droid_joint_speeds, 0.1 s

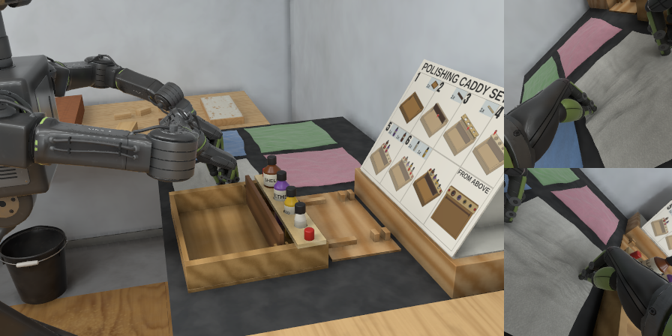R joints 79 12 -96 99 42 -78 87, 479 60 19, -2 3 -100, 99 12 -1, 0, tips 14 52 123, 25 46 124, 4 55 125, -10 43 56, -22 42 51. L joints 69 67 -84 116 -130 56 -127, 476 259 21, -2 -4 -100, -99 13 2, 0, tips 14 -47 124, 24 -47 125, 7 -53 126, -10 -43 56, -22 -42 51. Torso joints 373. Base. Camera 328 -1173 591, 17 91 -39, 98 -21 -5

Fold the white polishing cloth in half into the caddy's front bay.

[0.05, -0.02, 0.05, 0.00, 0.07, -0.05, -0.03, 1.00, 0.000, 0.000, 0.000, 0.000, 0.000, 0.000, 0.001, -0.011, 0.005, 0.000, 0.000, 0.000, 0.000, 0.000, 0.000, 0.06, 0.01, 0.04, 0.03, 0.09, 0.07, -0.04, 1.00, 0.000, 0.000, 0.000, 0.000, 0.000, 0.000, 0.000, 0.000, 0.000, 0.000, 0.000, 0.000, 0.000, 0.000, 0.000, 0.000, 0.000, 0.000, 0.00]
